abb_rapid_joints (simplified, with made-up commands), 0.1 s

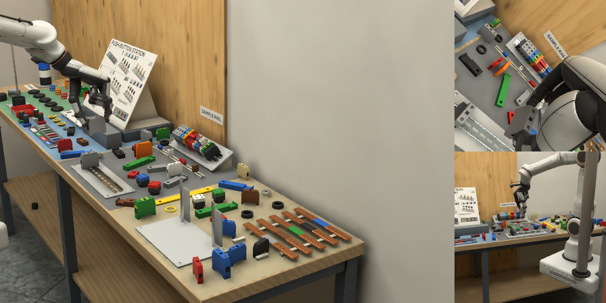R joints -2 -8 117 -47 50 22, 567 -62 970, -7 -21 -98, 95 -32 0, 30, tips 21 31 176, 22 102 178, 9 64 89, -14 61 80, -31 59 72. Torso joints 379. Base. Camera -709 -1437 1532, 77 53 -34, 57 -82 0
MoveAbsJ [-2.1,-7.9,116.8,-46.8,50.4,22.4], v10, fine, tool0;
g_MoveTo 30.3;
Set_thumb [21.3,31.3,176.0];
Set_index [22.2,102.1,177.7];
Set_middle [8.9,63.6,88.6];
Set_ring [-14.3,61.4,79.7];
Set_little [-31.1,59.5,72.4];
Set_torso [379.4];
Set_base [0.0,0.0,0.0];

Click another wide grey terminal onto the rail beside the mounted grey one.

MoveAbsJ [-6.4,-3.9,118.6,-51.8,49.2,34.2], v400, fine, tool0;
g_MoveTo 15.3;
Set_thumb [23.4,57.8,169.9];
Set_index [25.0,76.1,171.5];
Set_middle [8.9,63.2,88.8];
Set_ring [-14.7,61.1,79.7];
Set_little [-30.5,59.4,72.4];
Set_base [0.1,-0.1,0.0];
